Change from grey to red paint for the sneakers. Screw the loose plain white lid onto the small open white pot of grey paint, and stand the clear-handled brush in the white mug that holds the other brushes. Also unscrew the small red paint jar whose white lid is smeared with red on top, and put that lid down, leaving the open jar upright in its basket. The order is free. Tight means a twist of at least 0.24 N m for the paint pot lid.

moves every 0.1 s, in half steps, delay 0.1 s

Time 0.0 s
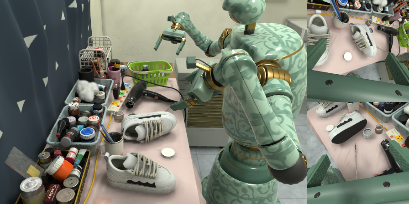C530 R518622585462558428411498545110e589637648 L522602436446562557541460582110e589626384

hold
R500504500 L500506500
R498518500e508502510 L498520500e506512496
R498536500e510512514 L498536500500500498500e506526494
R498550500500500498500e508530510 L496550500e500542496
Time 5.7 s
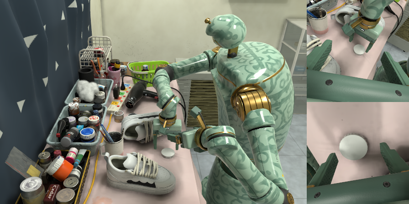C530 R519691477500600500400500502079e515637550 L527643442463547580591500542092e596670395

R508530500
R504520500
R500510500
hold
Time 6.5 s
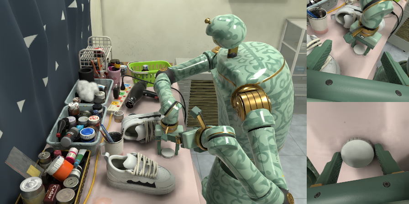C530 R520696477500600500400500502057e516640550 L527643442463547580591500542092e596670395

R500498500500500500490
R500498500500500500490
R500500500500500500490
R502500500
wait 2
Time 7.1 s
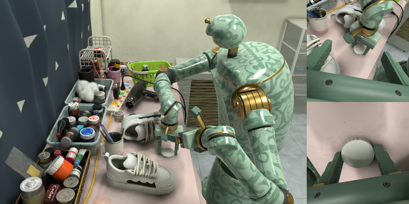C530 R520696477500600500400500502057e516640550 L527643442463547580591500542092e596670395

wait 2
R500472500500498500500
R500444500500494500500
R502416500500480500500
R502402500500466500500e494436498
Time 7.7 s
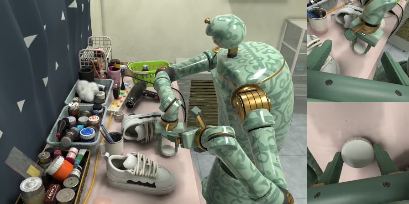C530 R519688477500600500400500499057e515633550 L527643442463547580591500542092e596670395

R502394500500456500500
R500394504500452500500
R488400516500444500500
R476410532500438500500
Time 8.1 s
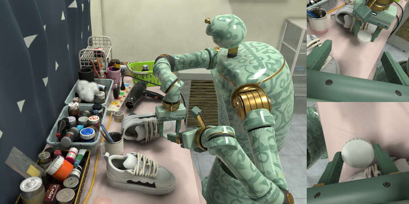C530 R519667478499600500406499467057e514617551 L527643442463547581591500542092e596670395

R458438556500436500500
R444466572500438500500
R436488582500440500500
R436498584500442500500e488494578
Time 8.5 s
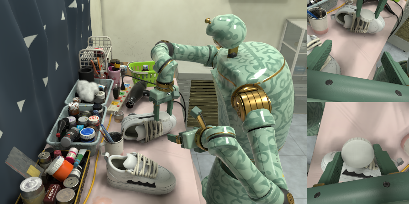C530 R509656490500600500430500429057e512608564 L527643442463547581591500542092e596671395

R436500584500444500500
R436502584500444502500
R434502582500444502500
R436500582500444502500
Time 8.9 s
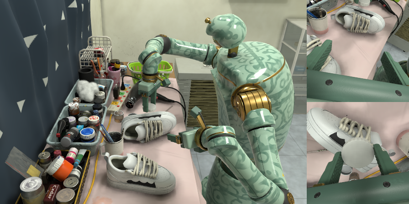C530 R496656507500600499465499406057e511607580 L527643442463547580591500542092e596670395

R436500582502444502500
R436502584502444502500
R438512580500442502500
R444528572500442502500
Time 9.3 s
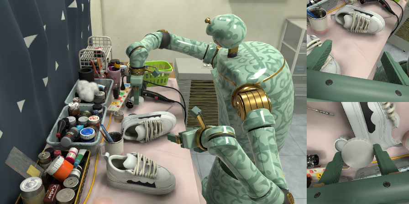C530 R482657524500600500504500400057e512605592 L527643442463547580591500542092e596670395

R462552548502446502500
R482570524502452502500
R494566506502462502500e498504498
R500548500500476500500e506460486
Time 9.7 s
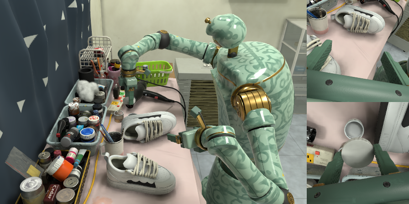C530 R475669533500600500541500409057e512609595 L527643442463547580591500542092e596670395

R500522500e508456486
R500504500498498502500e504482496
Re500498500
R502500500
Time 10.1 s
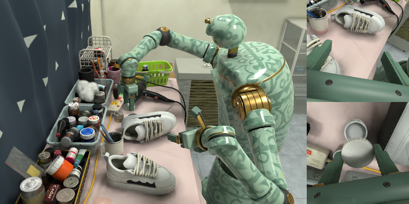C530 R475673533500600500547500412057e513604593 L527643442463547580591500542092e596670395

hold
R504500502
R512510506
R520522510
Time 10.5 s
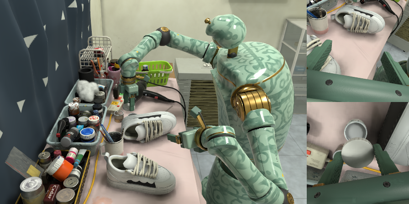C530 R475674533500600500548500412057e513604594 L527643442463547580591500542092e596670395

R522532512502500498500
R520536512
R514536506
R506530504
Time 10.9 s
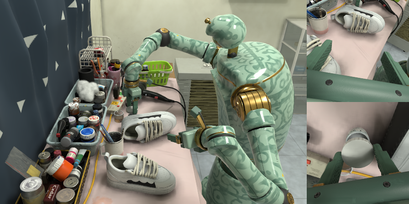C530 R479681535500600500548500412057e513607597 L527643442463547580591500542092e596670395

R500522502
R500518500
R502514500
R502512500
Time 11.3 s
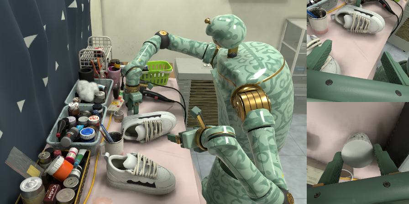C530 R479686536501600500548500412057e512610597 L527643442463547580591500542092e596670395

R500510500
R500508500
hold
hold
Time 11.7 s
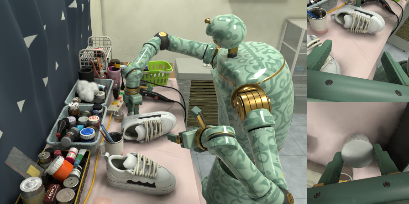C530 R479687536500600501548500412057e512611597 L527643442463547580591500542092e596670395

R500506500
R500510500
R500512500498522500500
R500514502498564500500
R500516502498596500500
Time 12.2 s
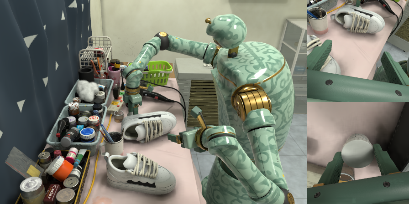C530 R480687536500600501537501407057e512611596 L527643442463547580591500542092e596670395

R500516502498606498500
R500516502498608498500
R500516502498608498500
R500516502498608498500
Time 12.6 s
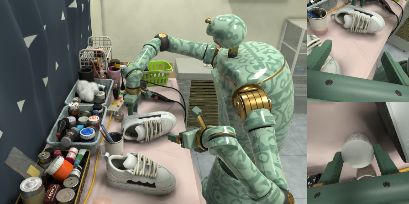C530 R479687535500600501455501411057e512613597 L527643442463547580591500542092e596671395

R500516502498610498500
R502516502498610498500
R502516502498608498500
R502516502498608498500
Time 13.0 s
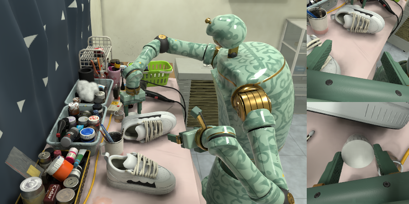C530 R479688535500600500405500468057e512616598 L527643442463547580591500542092e596671395

R502516504500610498500
R502516504500610498500
R502516504500608498500
R502516504500608498500
